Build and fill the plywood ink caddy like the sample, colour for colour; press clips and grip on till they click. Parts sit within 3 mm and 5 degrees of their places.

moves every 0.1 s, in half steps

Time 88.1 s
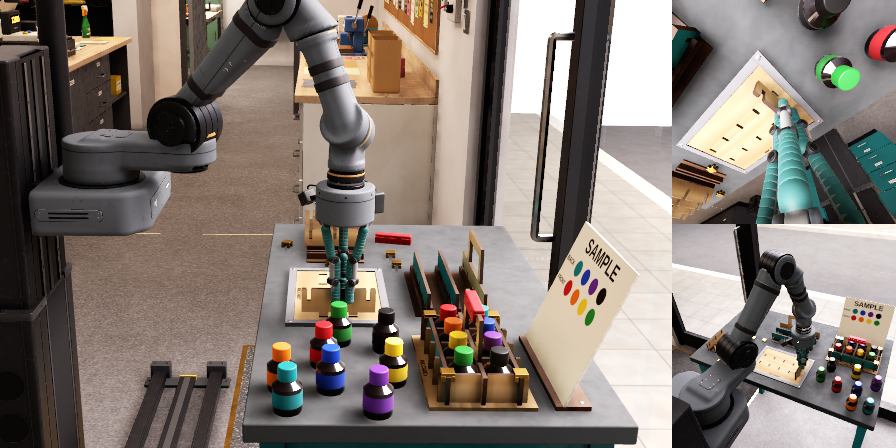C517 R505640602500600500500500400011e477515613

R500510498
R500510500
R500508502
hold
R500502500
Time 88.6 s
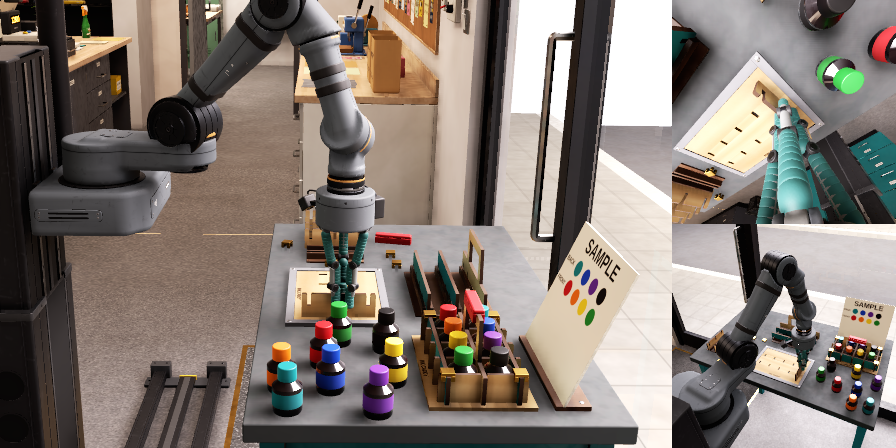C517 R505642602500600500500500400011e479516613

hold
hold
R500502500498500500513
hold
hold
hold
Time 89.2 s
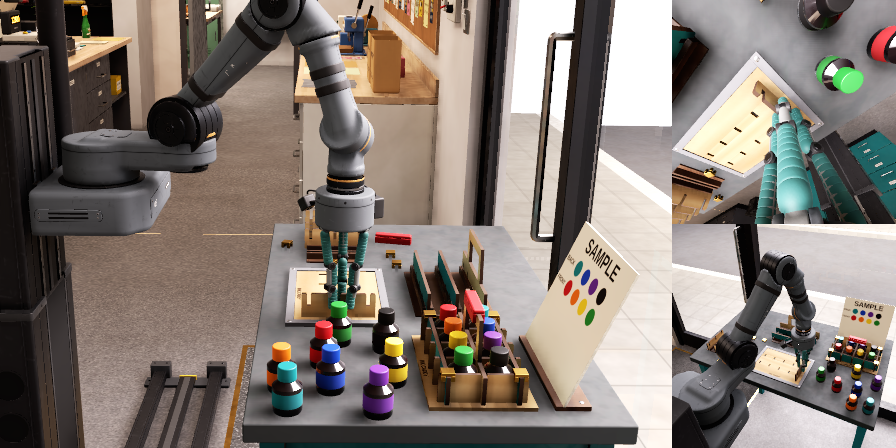C517 R505642602500600499500499400024e479516613

hold
hold
hold
hold
R500474500
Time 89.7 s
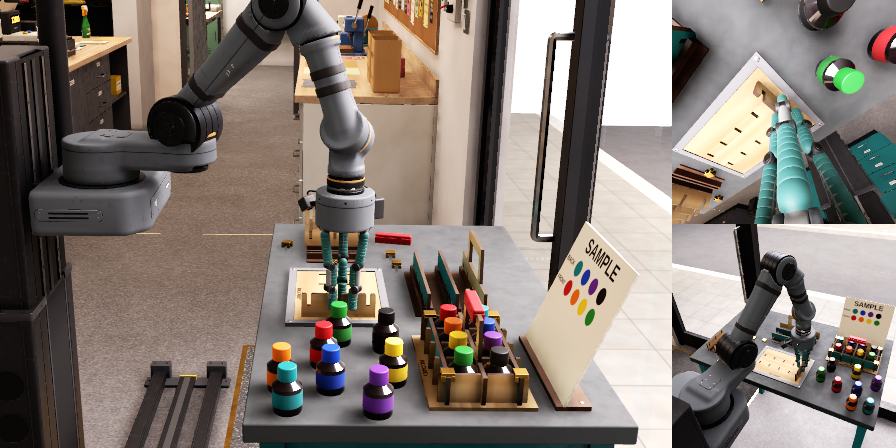C517 R505642602500600499500499400024e479516613

R500444502
R499422512
R499420528
R501450566
R503486604
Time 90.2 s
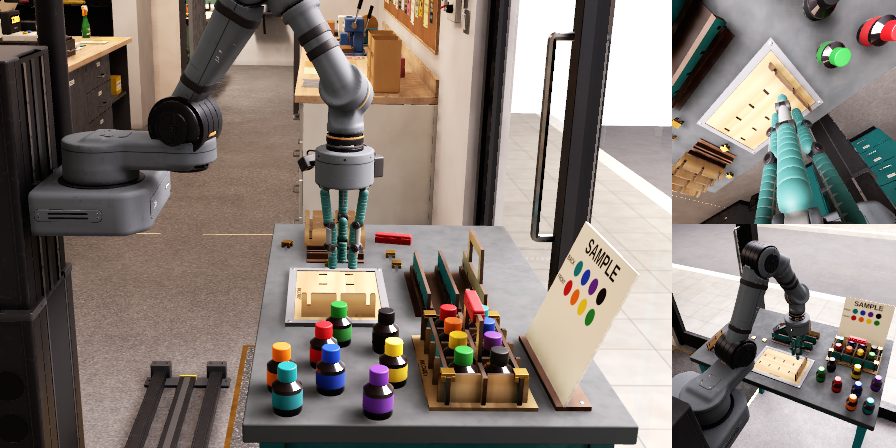C517 R505625612500600499500499400024e467507621

R502508624
R502510624
R500510622
R498510620
R500510622
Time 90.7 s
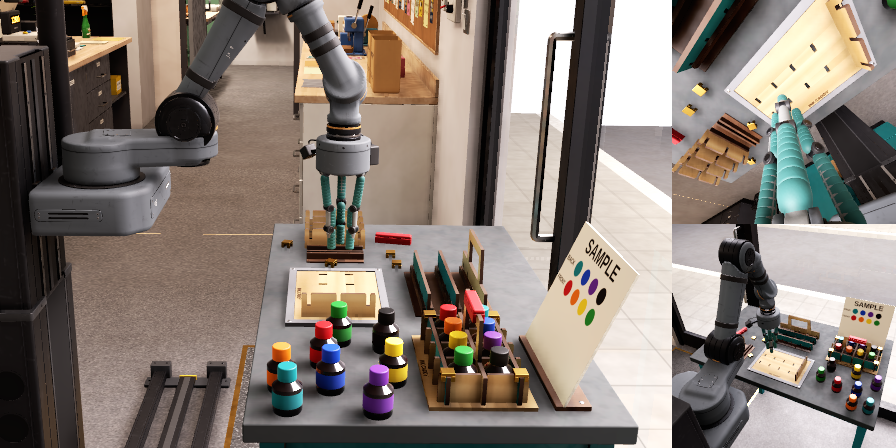C517 R505628645500600499500499400024e469507642

R502510622
R502510622
R502510622502500500503
R500512622502500500503
R500512616
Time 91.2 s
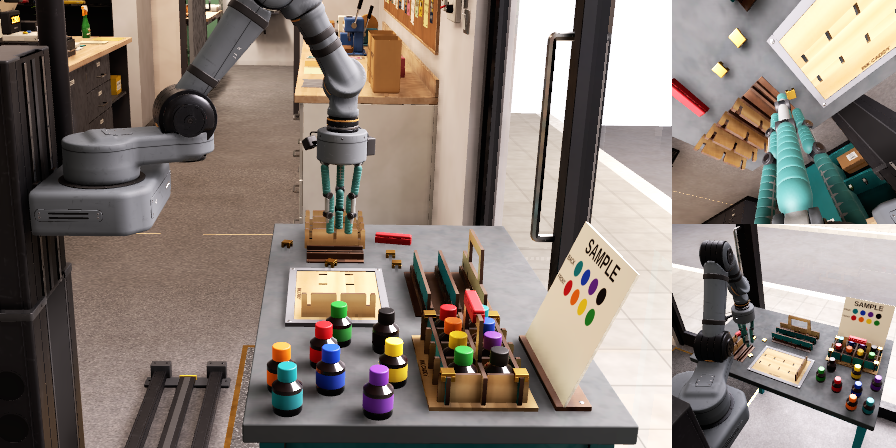C517 R505631679499600499500499400027e470511664

R501508596
R500506570502500498500
R500504540
R501502518
R502500506
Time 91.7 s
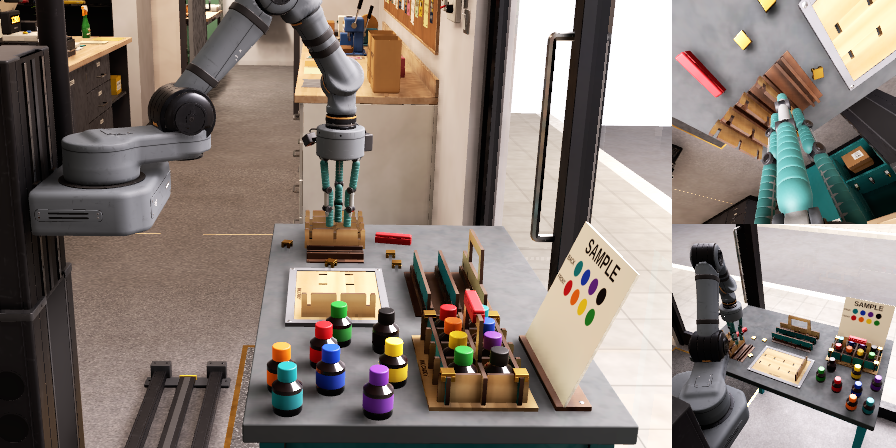C517 R505632692500600500500500400027e470514674

hold
hold
hold
hold
R500516500
R498534502
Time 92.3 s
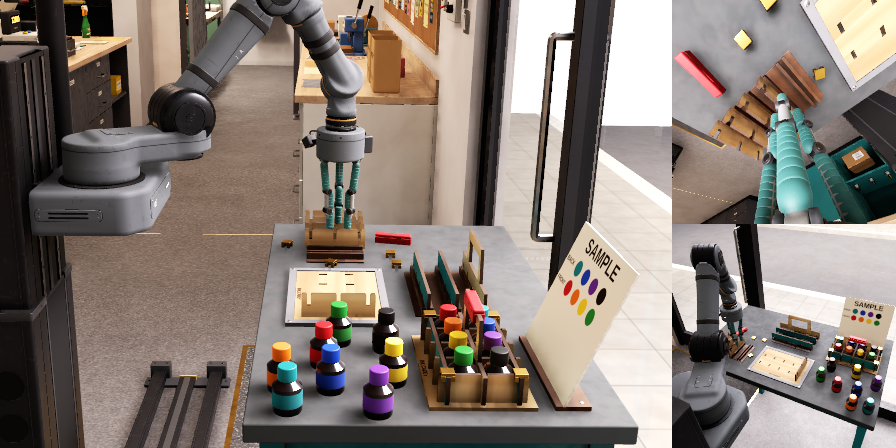C517 R505634692500600500500500400027e470515675

R498540502
R500534502500500500473
R500520500
R500508500
hold
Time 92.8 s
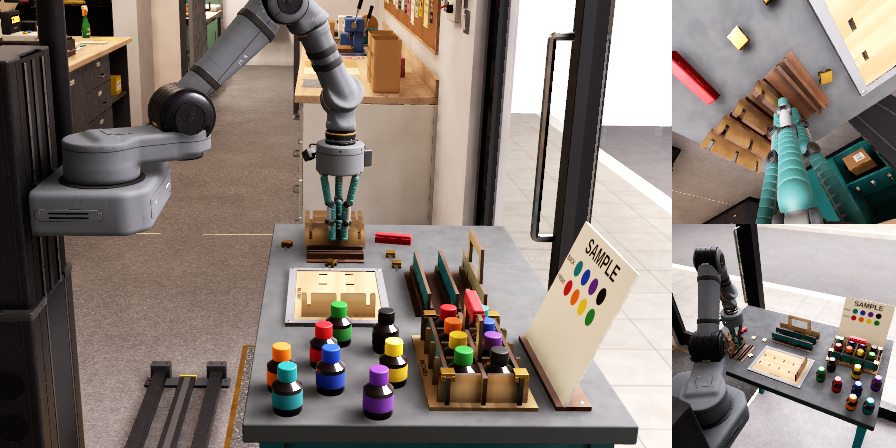C517 R505641693500600500500500400013e474519677

R500500500
hold
hold
R500474500
R500452492
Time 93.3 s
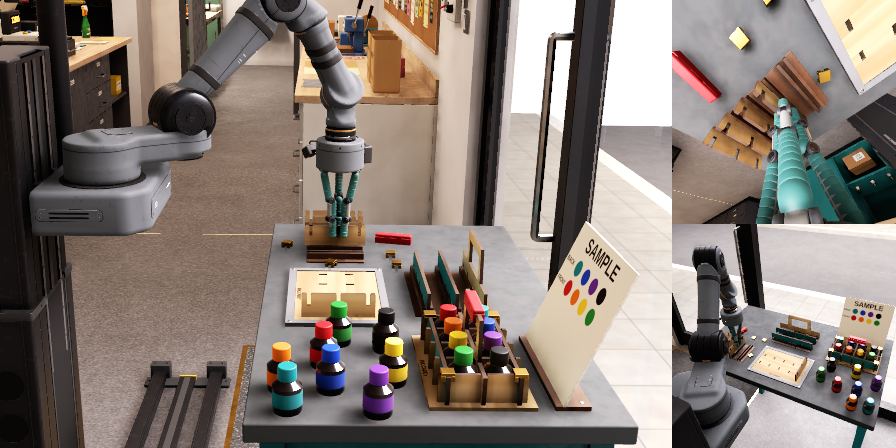C517 R505637693500600500500500400011e473518676

R500450460
R498464422
R501484396
R502502386
R500510384
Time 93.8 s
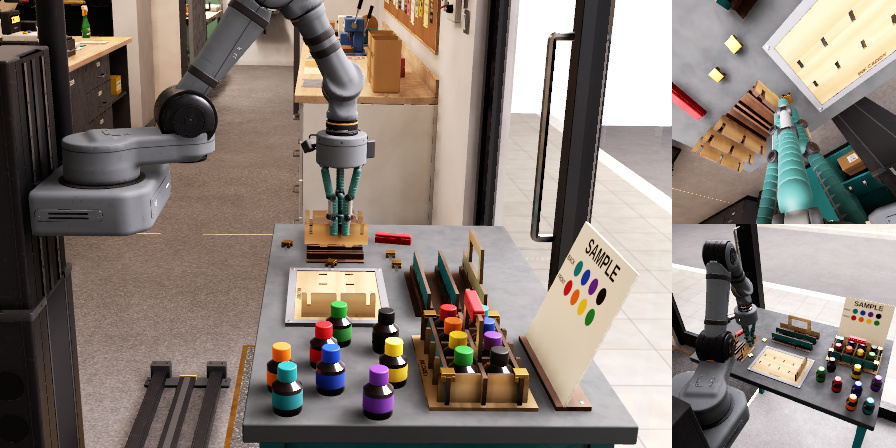C517 R505632669500600501500501400011e470511661

R498510386
R498508386
R500508384
R500510386
R500510386
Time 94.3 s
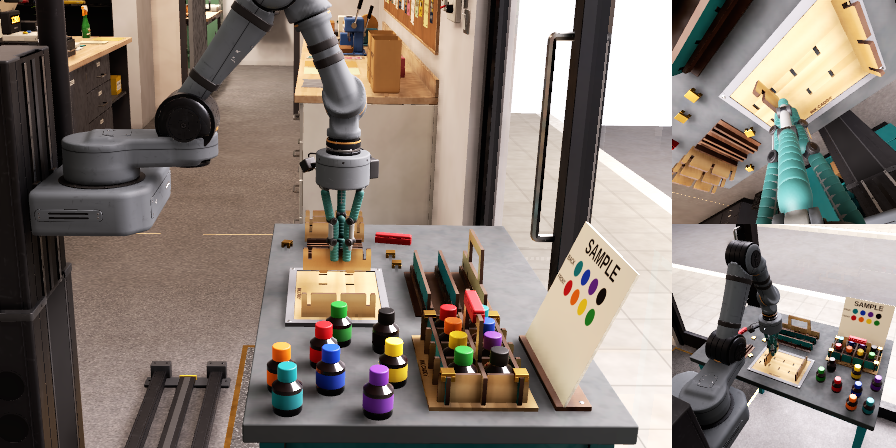C517 R505634638500600500500500400011e473510640

R500508388
R499508394500500500500
R500514418
R501518446
R501514472
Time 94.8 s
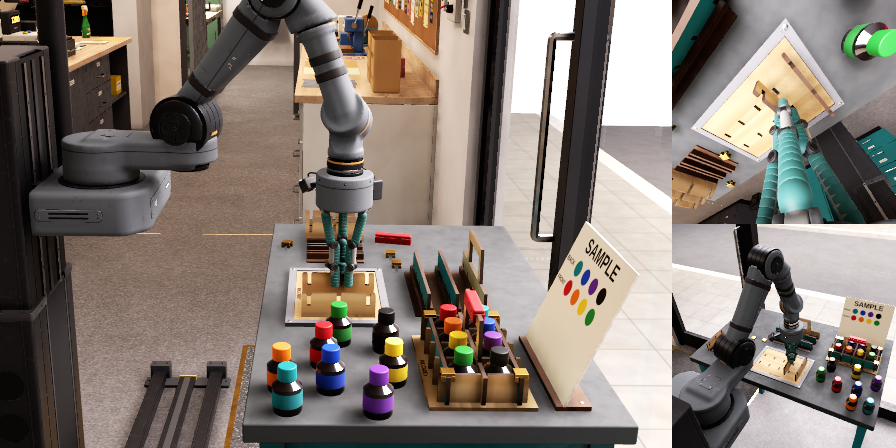C517 R505638616500600501500501400011e476513623

R500510492
hold
hold
R500500500
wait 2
R500504500
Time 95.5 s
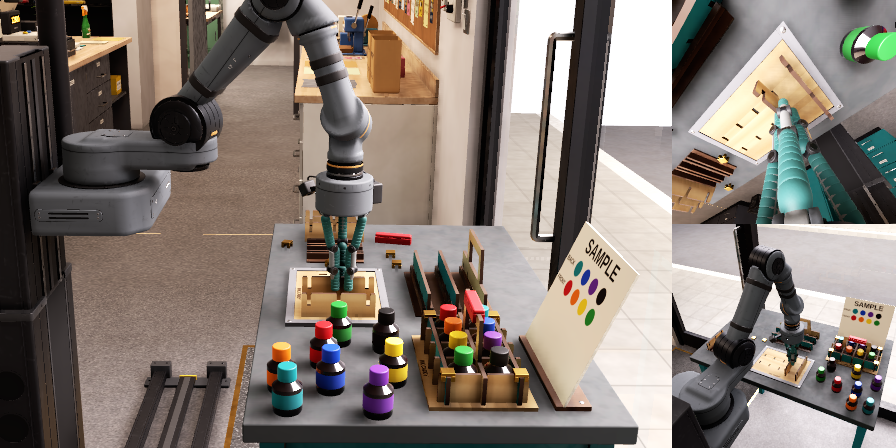C517 R505639615500600500500500400011e477513622

R500508502
R500510502
R500510500
R500508500
R500508500
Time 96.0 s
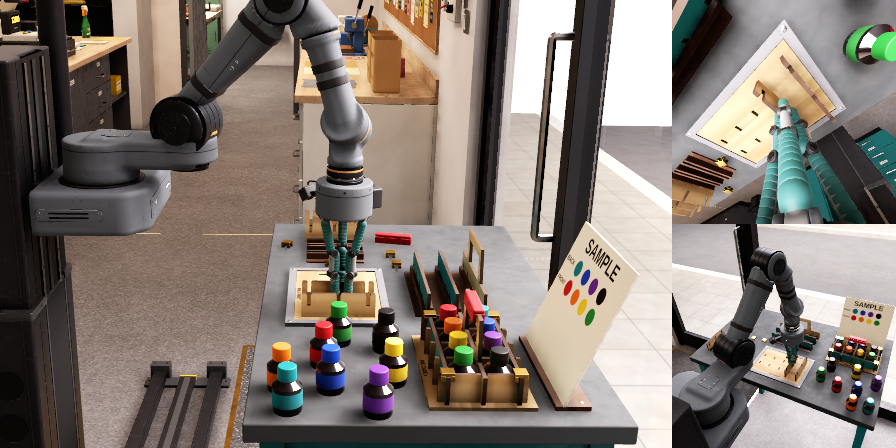C517 R505641615500600500500500400011e479515622

hold
R500502500
hold
hold
R500502500500500500513
hold
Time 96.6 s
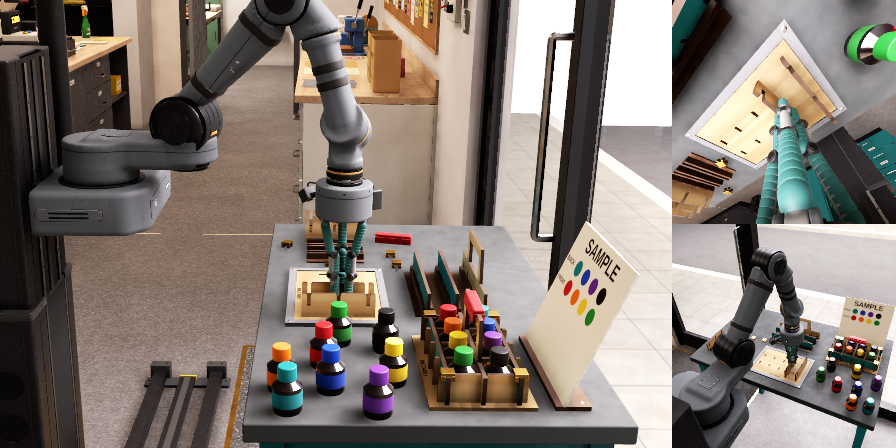C517 R505642615500600500500500400013e479515621

hold
hold
hold
hold
hold
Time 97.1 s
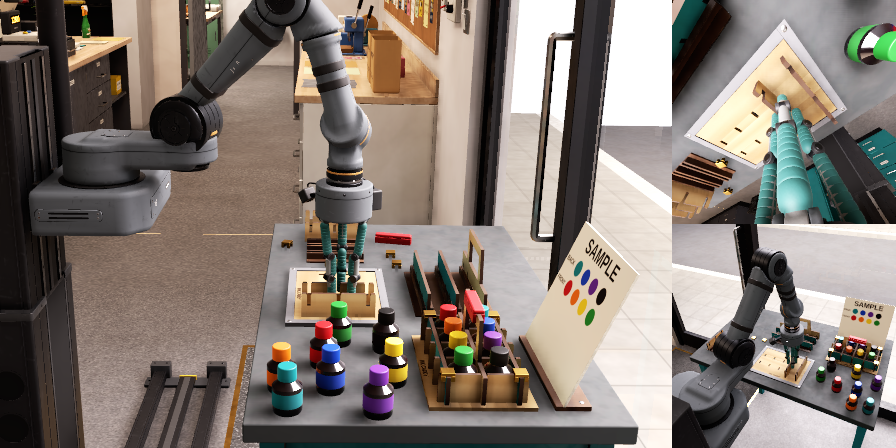C517 R505642615500600500500500400024e479515621

hold
R500474500
R500444502
R499424514
R500424532
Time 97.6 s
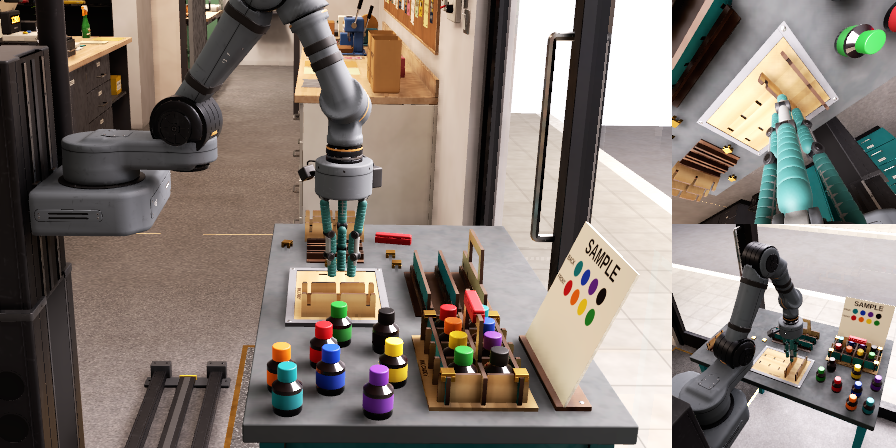C517 R505630617501600500500500400024e472510624

R502454568
R501488602
R500506622
R502510622
R500510620
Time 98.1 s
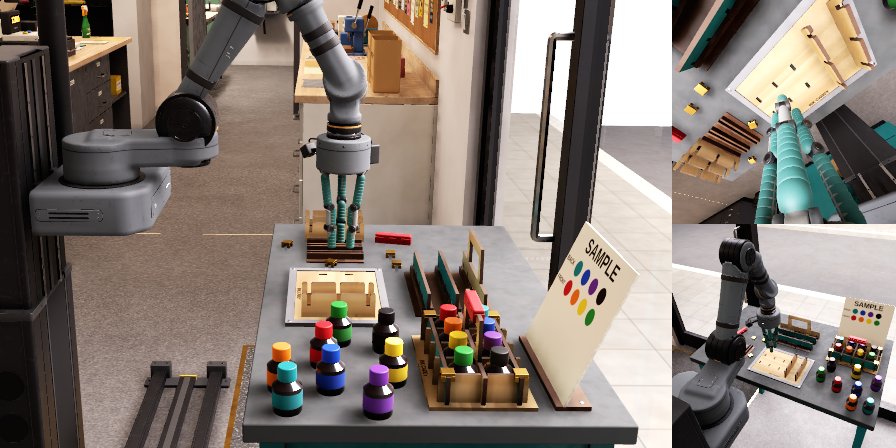C517 R505627646500600500500500400024e468507641

R500510620
R500510620
R502508622
R502508618
R500510618500498498503
